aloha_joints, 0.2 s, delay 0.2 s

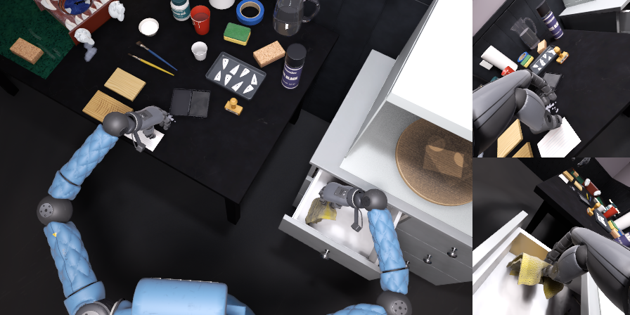R joints 98 71 -78 88 115 -68 -53, 600 -386 183, 1 0 -100, 42 91 0, 3, tips 16 34 124, 24 53 125, 6 53 126, -13 48 121. L joints 117 38 -82 72 92 -67 -1, 745 211 306, 0 0 -100, -82 58 0, 33, tips 17 -22 123, 26 -71 125, 6 -71 125, -15 -71 121. Torso joints 121. Camera 219 -129 1598, 34 5 -94, 13 -99 -1
[2.038, 0.657, -1.428, 1.251, 1.607, -1.172, -0.009, 0.34, 0.017, -0.022, 0.123, 0.026, -0.071, 0.125, 0.006, -0.071, 0.125, -0.015, -0.071, 0.121, 1.719, 1.236, -1.359, 1.540, 2.012, -1.183, -0.932, 0.03, 0.016, 0.034, 0.124, 0.024, 0.053, 0.125, 0.006, 0.053, 0.126, -0.013, 0.048, 0.121, 0.121]

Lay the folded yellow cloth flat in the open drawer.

[2.037, 0.656, -1.428, 1.249, 1.607, -1.172, -0.010, 0.34, 0.017, -0.022, 0.123, 0.026, -0.071, 0.124, 0.006, -0.071, 0.124, -0.015, -0.071, 0.121, 1.601, 1.316, -1.354, 1.474, 2.077, -1.161, -1.129, 0.00, 0.022, 0.075, 0.104, 0.022, 0.031, 0.113, 0.006, 0.039, 0.118, -0.013, 0.048, 0.121, 0.120]
